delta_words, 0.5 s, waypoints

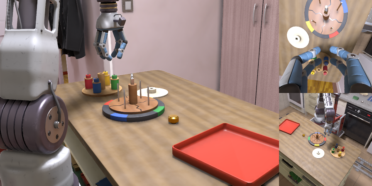R -107 196 1103, -1 100 2, -78 0 -62, 23, tips 18 -20 147, 18 19 147, -18 20 146, -18 -19 146. Base. Camera 373, -1 30 96, 100 4 0

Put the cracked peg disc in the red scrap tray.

R right 72 down 17 near 97 tipnear 1 cw 13 open 1t500500500i500500500m500500500r500500500 B500500500
